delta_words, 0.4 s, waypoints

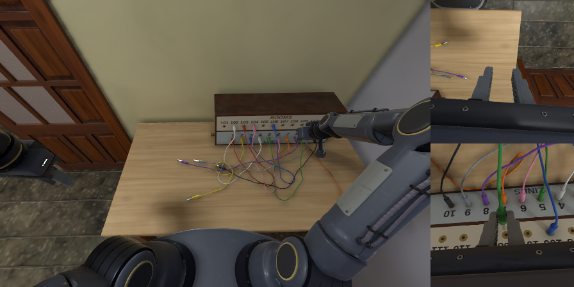R 385 600 501, -1 87 50, -100 1 -3, 12. L -384 391 190, 0 99 11, -100 -1 4, 28. Base. Head 0 52. Camera 773, 0 79 61, 100 0 0

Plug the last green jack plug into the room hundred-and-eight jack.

R left 2 down 8 away 31 tipaway 1 close 12 L right 0 tipaway 0 B500500500
